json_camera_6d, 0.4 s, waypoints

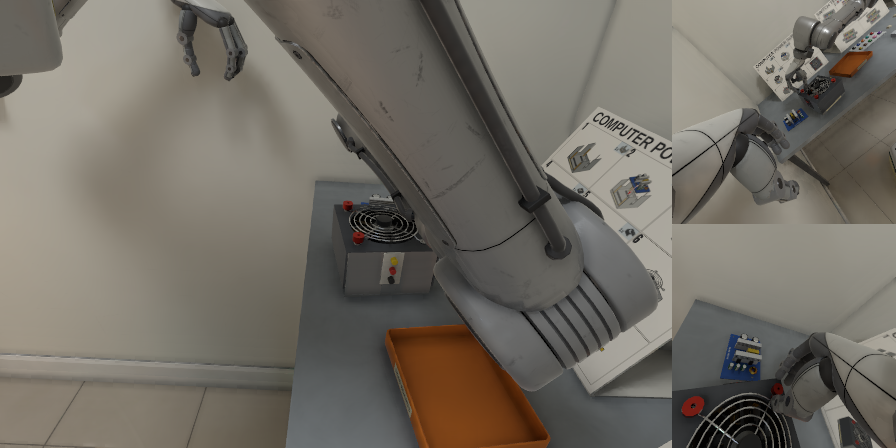R 127 -47 741, -6 84 54, 53 -43 73, 23, tips 15 31 134, 26 70 135, 6 70 136, -11 43 71. L -234 -290 798, -6 86 50, -99 -10 5, 49, tips 13 -18 134, 25 -84 135, 6 -84 135, -11 -84 131. Base. Camera 438, 7 -86 -50
{"right": {"position": [0.127, -0.047, 0.741], "rotation": [-0.845, -0.327, 0.423, 0.532, -0.430, 0.729], "gripper": 0.023, "thumb": [0.015, 0.031, 0.134], "index": [0.026, 0.070, 0.135], "middle": [0.006, 0.070, 0.136], "ring": [-0.011, 0.043, 0.071]}, "left": {"position": [-0.234, -0.290, 0.798], "rotation": [-0.096, 0.494, -0.864, -0.993, -0.104, 0.052], "gripper": 0.049, "thumb": [0.013, -0.018, 0.134], "index": [0.025, -0.084, 0.135], "middle": [0.006, -0.084, 0.135], "ring": [-0.011, -0.084, 0.131]}, "base": [0.000, 0.000, 0.000]}

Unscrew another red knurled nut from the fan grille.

{"right": {"position": [0.126, -0.046, 0.742], "rotation": [-0.191, -0.505, 0.842, 0.981, -0.083, 0.173], "gripper": 0.022, "thumb": [0.015, 0.030, 0.134], "index": [0.026, 0.069, 0.136], "middle": [0.007, 0.070, 0.136], "ring": [-0.011, 0.044, 0.071]}, "left": {"position": [-0.235, -0.290, 0.800], "rotation": [-0.096, 0.493, -0.865, -0.993, -0.103, 0.052], "gripper": 0.049, "thumb": [0.013, -0.018, 0.134], "index": [0.025, -0.084, 0.135], "middle": [0.007, -0.084, 0.135], "ring": [-0.011, -0.084, 0.131]}, "base": [0.000, 0.000, 0.001]}
